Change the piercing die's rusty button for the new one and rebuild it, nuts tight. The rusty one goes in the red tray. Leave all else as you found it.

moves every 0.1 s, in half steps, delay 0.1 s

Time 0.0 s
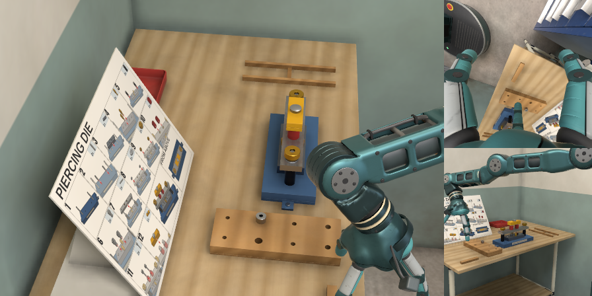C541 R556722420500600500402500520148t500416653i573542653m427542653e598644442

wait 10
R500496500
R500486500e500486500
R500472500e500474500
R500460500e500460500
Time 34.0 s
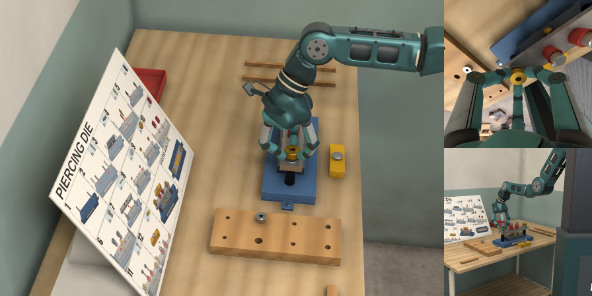C541 R535735516515599507590483540027t500478651i519511652m482510651e607667510

R503498498502390499500
R503498498499376498500t500511495i484490491m513492493
R503498498499374498500t500513495i482489490m515491492
R503498498499374498500t500514494i480488488m517490491
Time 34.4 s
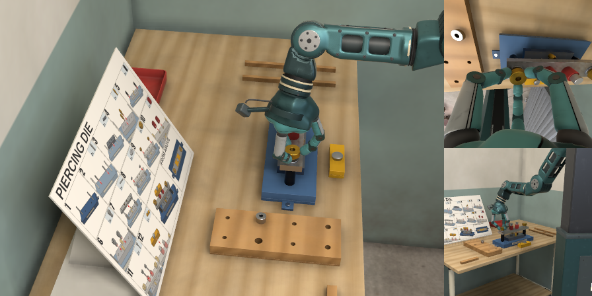C541 R536735516506598517531482593026t500478651i519511652m482510651e602664512

R502498499500376500500i480488488
R503498500500376500500i480488488
R503498500499376498500i480488489
R503498500499376498500
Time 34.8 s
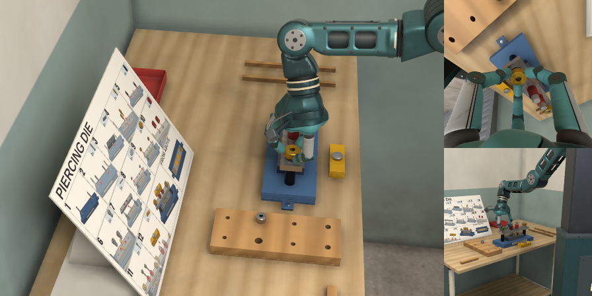C541 R536735516490598515447482583026t500479651i519511652m482510651e595658512

R502498499500374500500
R500498500502374499500
R500498500502376499500
R500498500501376502500
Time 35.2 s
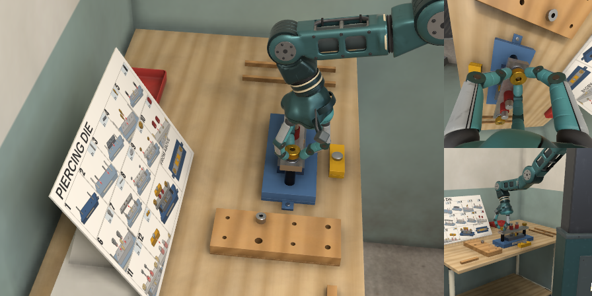C541 R536735516483598501402483511026t500479651i519511652m482510651e590654510

R500498500501374502500
R499498498501374502500
R499498498503374500500
R499498498501374502500
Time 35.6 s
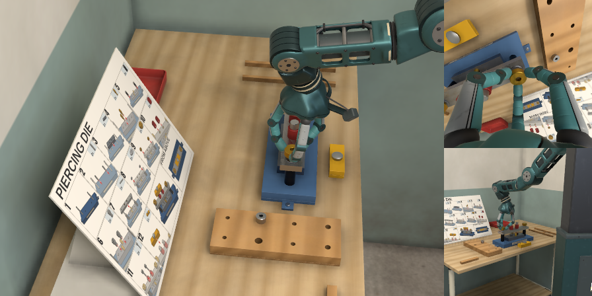C541 R536735516490598486438482424026t500479651i519511652m482511652e594657507

R499498498501374502500
R498500497501374502500
R499500496501374502500
R499498496500374503500
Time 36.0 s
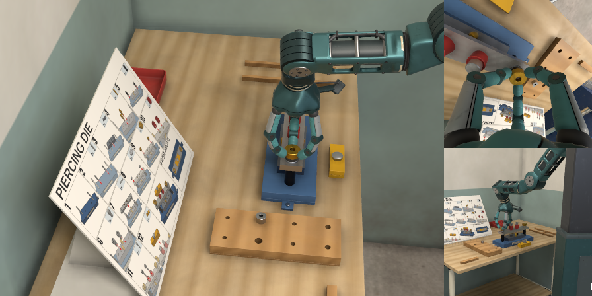C541 R535735516505598483520482404026t500478651i519511652m482510652e600663506

R499500496500374503500t500507497i490493495m509495496
R501500494500374503500t500501500i500500501m501500500
R502498496t500499500i501500500m499500500
R503498498500522503500t500499500i501501500m499501500
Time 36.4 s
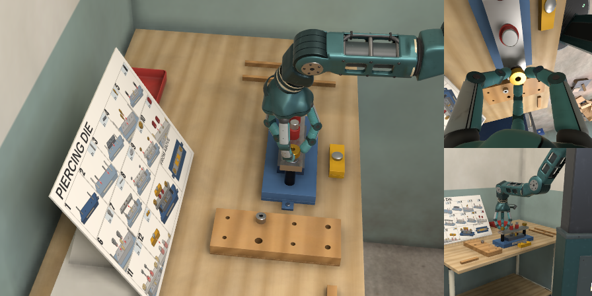C541 R535735516515598490575482437029t500476652i520511653m481511652e606667506

R503498498498596504500t500499499i502501499m498501499
R500498497500624503500t500499499i503502500m498501500
R500498497501626502500t500495499i507504500m493504500
R502496499500626500500t500494500
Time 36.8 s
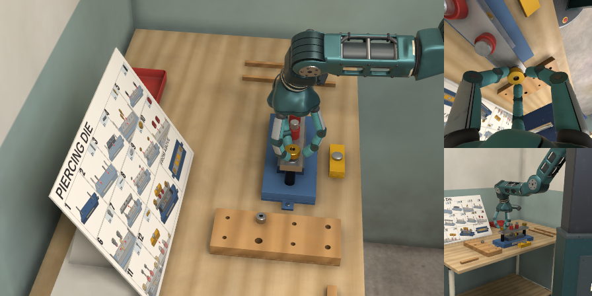C541 R536735515502598482510482402037t500472652i523513653m478513652e602664505

R502498499500624500500t500493501m495503501
R500498500500624500500t500498501
R500500500499624498500t500501501
R500500500499624498500t500502500
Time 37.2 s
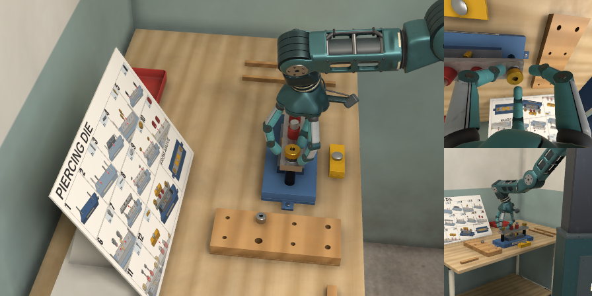C541 R536734515486598489423482439047t500468653i527516653m473516653e595659506

R500498500499626498500
R500498500500624500500
R500500500500624500500
R500500497499624498500
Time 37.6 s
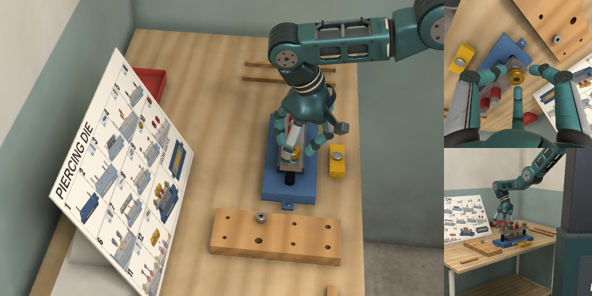C541 R536734515482598502402482511046t500468652i527516653m473516653e592655509

R499498498499624498500
R498500501500626500500
R498500501498624501500
R498500501498626501500
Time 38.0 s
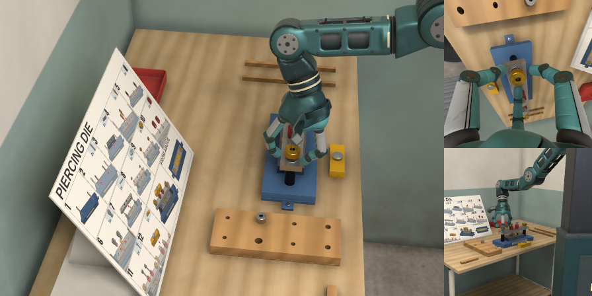C541 R535734515491598515447482583046t500468652i527516653m473516653e595658512

R499500498498624501500
R500500500500624500500
R498502501500624500500
R498502504501624502500
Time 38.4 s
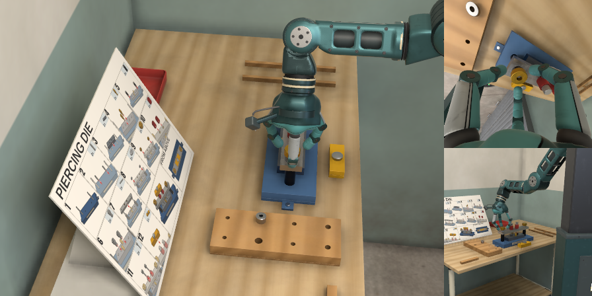C541 R535734515506598517531482593046t500468652i527516653m473516653e601663512

R500504503501626502500t500505500i495497500m505497500
R501504504501624502500t500511500i490494500m510494500
R500502503500598503500t500512500i490494500m510494500
R500500500500550503500t500503499i496498498m505497498
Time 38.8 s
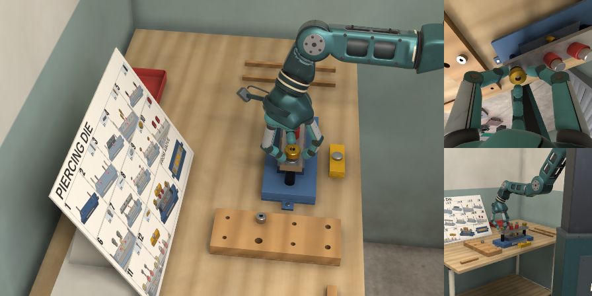C541 R535735516516598507590483539030t500477653i520512653m480511653e607667510

R502502499500514500500t500507497i490494495m510494495
Rt500513494i482490490m516491491
Rt500513494
R502498499500472500500t500510496i486492493m512493494
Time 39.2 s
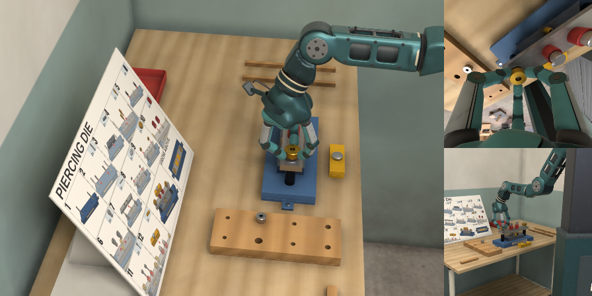C541 R535735516516599506593483534027t500478652i519511652m482510652e607667509

R502498499500426500500
R503498498500390500500
R503498498500376500500i485491493
R502498499500374500500t500512494i483490491m514492492
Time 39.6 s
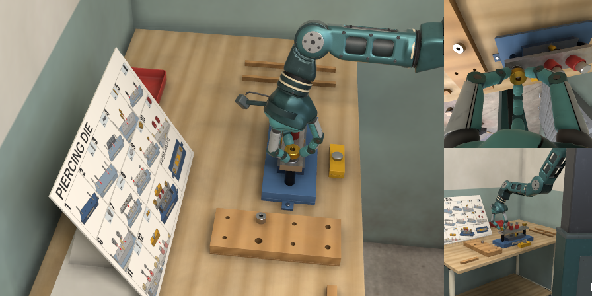C541 R536735516509598515552482584027t500478652i519511652m482510652e604665511

R502498499500376500500t500514494i481489490m516491491
R502498499500376500500t500514493i480488489m517490490
R502498499500376500500
R502498499500376497500
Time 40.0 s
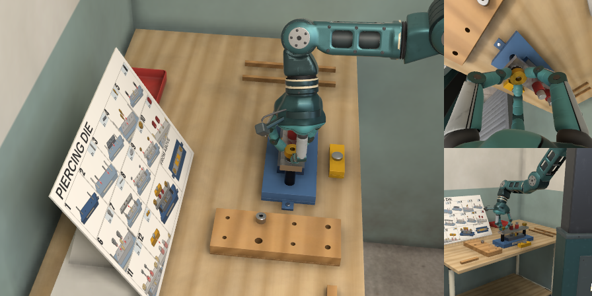C541 R536735516493598517467482593026t500479651i519511652m482510651e597660512

R500498500502374499500
R500498500502374499500
R500498500502374499500
R500498500502376499500
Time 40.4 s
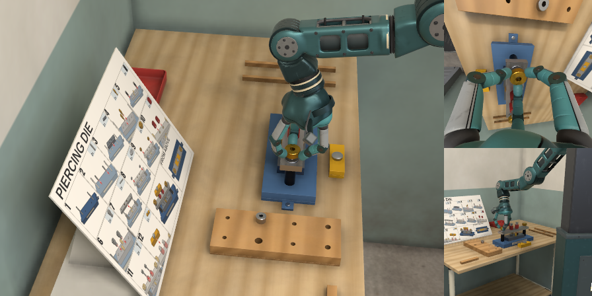C541 R536735516483598504404482522026t500479651i519511652m482510652e591655511

R500498500500374500500
R499498498500374500500
R499498498503374500500
R499498498504374502500
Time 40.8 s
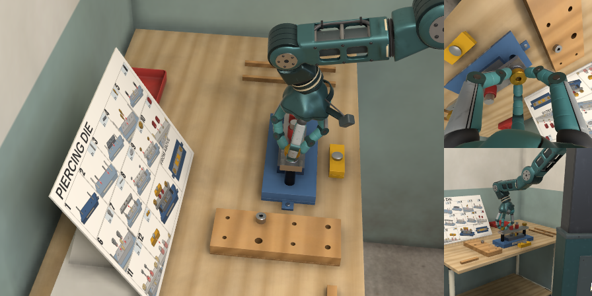C541 R535735516487598488422482439026t500478651i519511652m482510652e592656508

R499498498501374502500
R499498498501374502500
R499498496501374502500
R499498496502374503500
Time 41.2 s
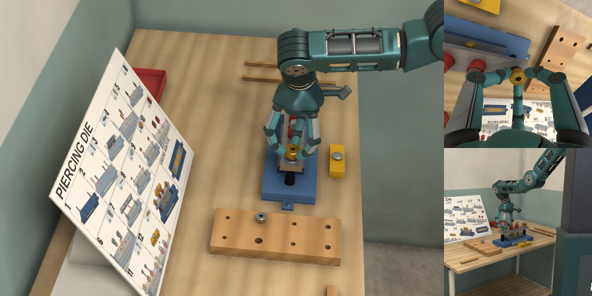C541 R535735516499598482487482402026t500478651i519511652m482510652e599662506

R499498496500374503500
R500498497500374503500t500507497i490494495m509495496
R502498496500372503500t500501500i499500500m500500501
R502498496501426504500t500499500i501500500m499500500
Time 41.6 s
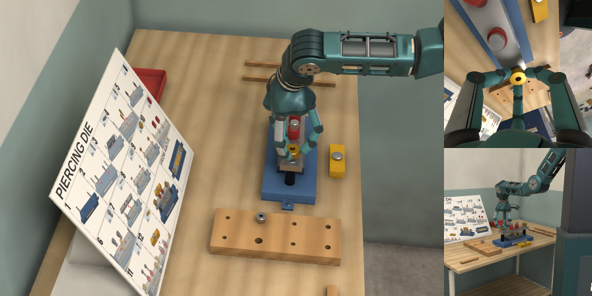C541 R535735516514598487568481430028t500477652i519511652m482511652e605666506

R502498499501522504500t500499500i501501500m499501500
R502498499500596503500t500499499i502501499m499501499
R500498497500622500500t500499499i503502500m498501500
R500498497500626500500t500494499i507504500m493504500
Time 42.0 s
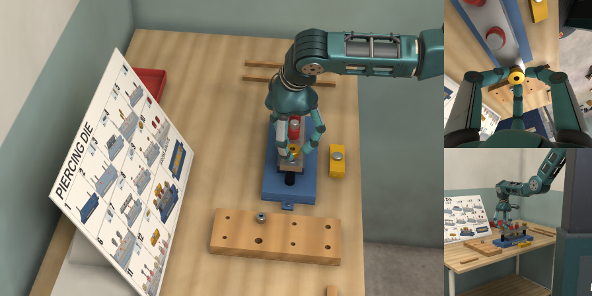C541 R536734515504598482522482404035t500472652i522513652m479512652e603665506

R502498499500626500500t500493500
R502498499502624499500
R500498500502624499500t500499501
R500498500500624500500t500501501m498501501
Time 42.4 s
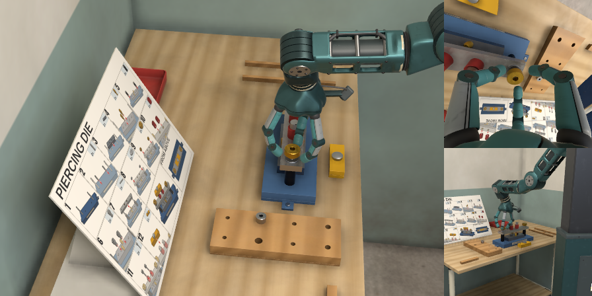C541 R536734515490598485447482417047t500467652i527515652m474515652e596660506

R501498502500624500500m499501500
R502498499499626498500t500501500
R500500497499624498500
R500500500500624500500
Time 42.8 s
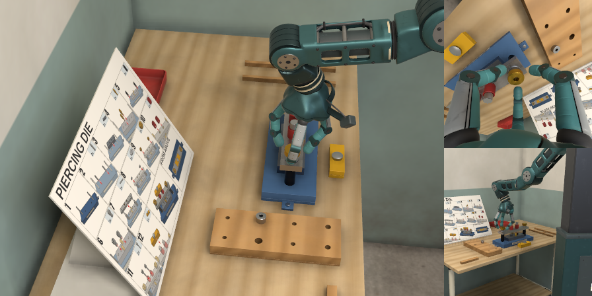C541 R536734515482598498402482489047t500468652i527516652m473516652e592655509

R499498498500624500500
R500500500498626501500
R500500500498624501500
R498500501498624501500
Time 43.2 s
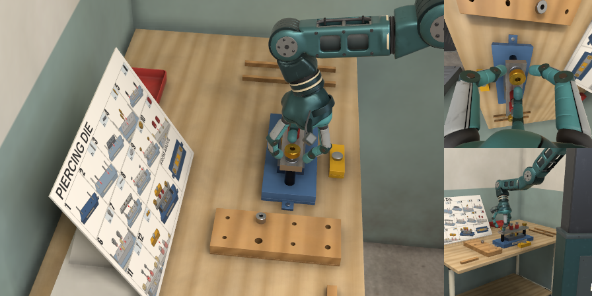C541 R536734515487598513430482569047t500468652i527516652m473516652e594657511

R497500500498626501500
R497500500498624501500
R500500500500624500500
R500502503500624500500
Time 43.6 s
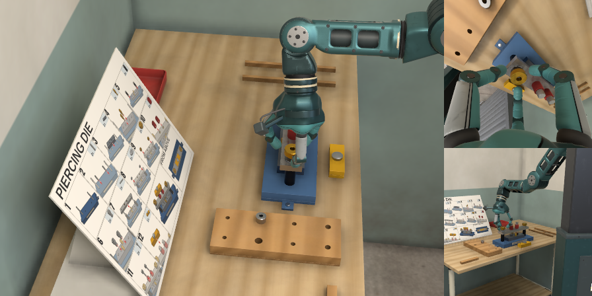C541 R535734515502598518510482598047t500468652i527516652m473516652e600662512

R500504503498626501500
R500504503498626501500t500505500i496498500m504498500
R500502503500624500500t500511500i491495500m509495500
R500502503501596502500t500512500i491495500m510494500
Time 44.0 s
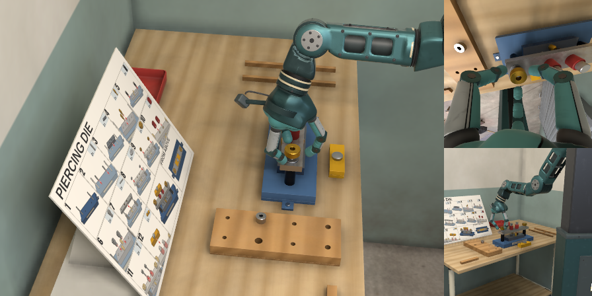C541 R535734516515598509583482553038t500473653i524514652m476514652e606666510

R500502500501550502500t500502500i499499500m502499500
Rt500506497i493496496m507496496
Rt500511494i485491492m514492492
R500500500t500516492i480489489m518490490
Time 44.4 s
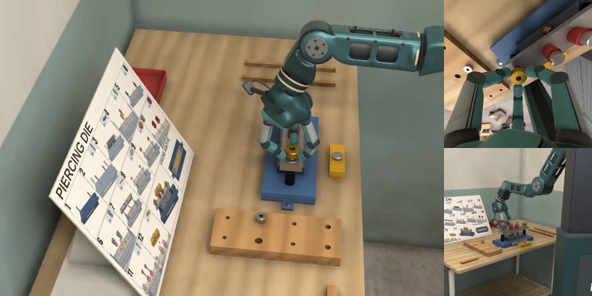C541 R535735516516598506593483534027t500478652i520512651m482510651e607667509

R502498499500474500500t500514493i481489490
R502498499500428500500t500509496i487493494m510494495
R502498499500394500500m509495496
R502498499500382500500t500510496i486492494m510494495
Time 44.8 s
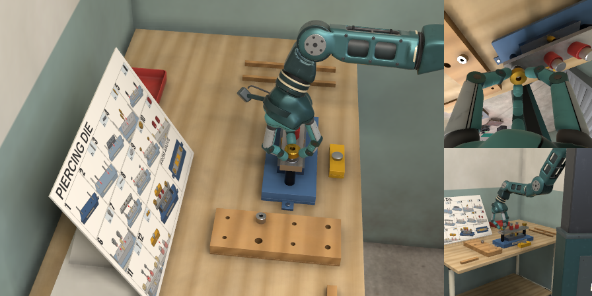C541 R536735516512598513570482569027t500478651i520511651m482510651e605666510

R502498499500380500500t500512495i484491492m513493493
R502498499500380500500t500513494i482490491m515492492
R502498499499380498500t500514494i481489490m516491492
R500498500499380498500
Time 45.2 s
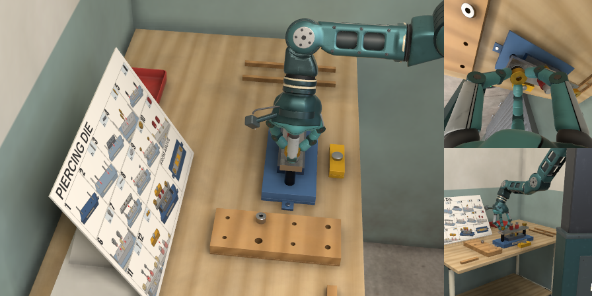C541 R536735516498598518494482598026t500479651i520511651m482510651e599662512

R500498500499380498500
R500498500500380500500
R500498500500380500500
R500498500502380499500
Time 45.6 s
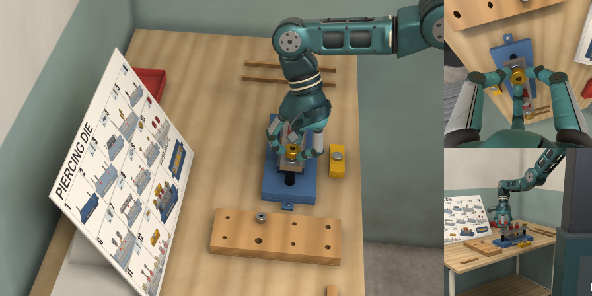C541 R536735516486598510422483560026t500479651i520511651m482510651e593656512

R500498500502380499500
R499498498503380500500
R499498498501380502500
R499498498501380502500
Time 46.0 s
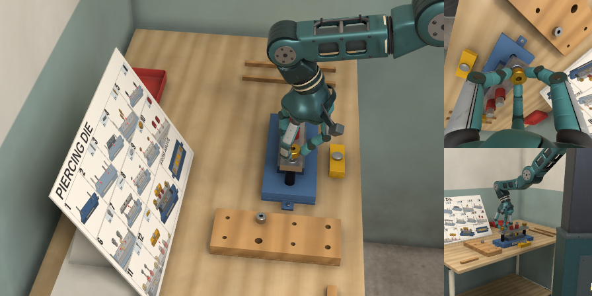C541 R536735516483598496404482481026t500479651i519511651m482510651e592655509

R499498498503380500500
R498500497503378500500
R498500497501378502500
R499498496501380502500
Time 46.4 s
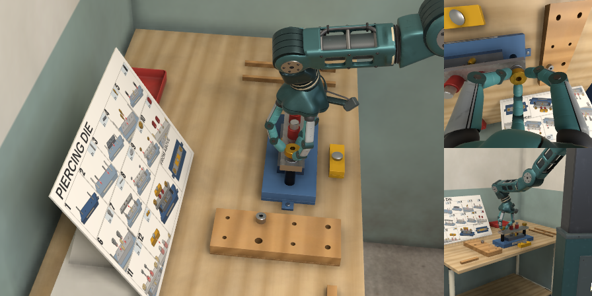C541 R535735517492598484451482415026t500479651i519511651m482510651e596659507

R499498496501380502500
R499500496501380502500
R499500496501380502500
R501500494500378503500
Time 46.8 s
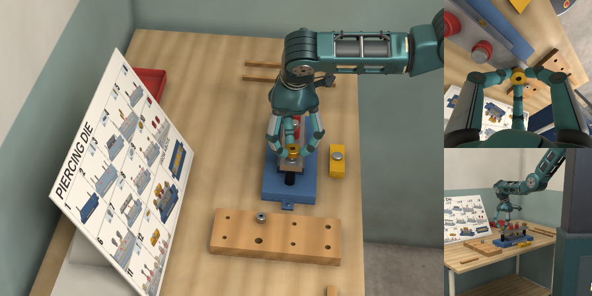C541 R535734516507598483532482407026t500479651i519511651m482510651e602664506

R502500496500378503500
R502500496500380503500
R502488496500406503500
R503466498500452503500
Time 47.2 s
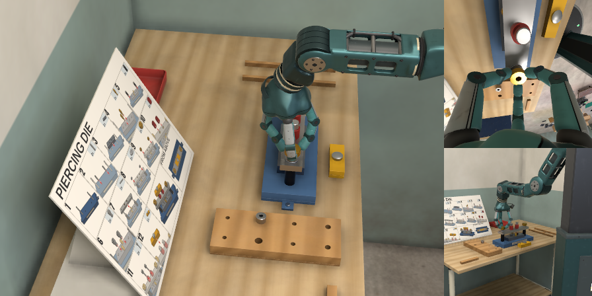C541 R535734516517598493589482458026t500479651i519511651m482510651e607667507

R502460499500486503500
R502476499t500510496i484491492m514493493
R500492500t500508497i487493494m511494495
Rt500509496i486492493m512494494
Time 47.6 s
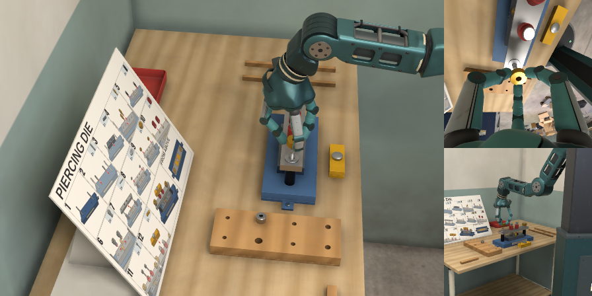C541 R536728516516599494592483464027t500478652i520511652m482510651e608668507

Rt500511495i484491492m514493493
Rt500513494i482490490m516492491
Ri481489490m517491491
R500500500m516491491
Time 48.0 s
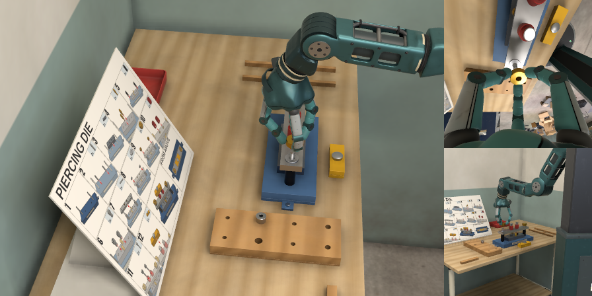C541 R535728516516599494592483464026t500479651i520511652m482510651e608668507

hold
R498500501
hold
hold
